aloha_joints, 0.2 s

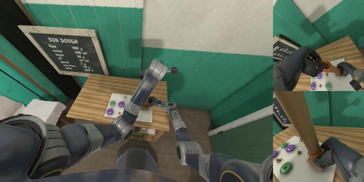R joints 2 21 -9 42 74 -44 -36, 529 -12 74, -14 73 -67, 98 18 0, 11, tips 15 30 124, 15 65 125, 6 45 63, -10 43 56, -22 42 51. L joints -39 41 5 86 -32 -99 38, 531 -8 359, 0 0 -100, -96 -29 0, 20, tips 16 -30 124, 21 -65 125, 4 -65 125, -12 -60 122, -28 -62 109. Torso joints 769. Base. Head 8 54. Camera 106 10 840, 58 8 -81, 14 -99 0
[-0.681, 0.719, 0.093, 1.501, -0.560, -1.732, 0.661, 0.21, 0.016, -0.030, 0.124, 0.021, -0.065, 0.125, 0.004, -0.065, 0.125, -0.012, -0.060, 0.122, -0.028, -0.062, 0.109, 0.042, 0.369, -0.164, 0.731, 1.300, -0.763, -0.622, 0.11, 0.015, 0.030, 0.124, 0.015, 0.065, 0.125, 0.006, 0.045, 0.063, -0.010, 0.043, 0.056, -0.022, 0.042, 0.051, 0.769, 0.000, 0.000, 0.000, 0.141, 0.942]

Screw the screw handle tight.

[-0.593, 0.656, 0.121, 1.614, -0.263, -1.630, 0.213, 0.05, 0.015, -0.043, 0.120, 0.021, -0.055, 0.122, 0.004, -0.060, 0.123, -0.012, -0.059, 0.122, -0.028, -0.062, 0.109, 0.042, 0.369, -0.163, 0.732, 1.301, -0.764, -0.625, 0.00, 0.018, 0.065, 0.108, 0.023, 0.028, 0.105, 0.006, 0.045, 0.063, -0.011, 0.043, 0.056, -0.022, 0.042, 0.051, 0.769, 0.000, 0.000, 0.000, 0.141, 0.943]
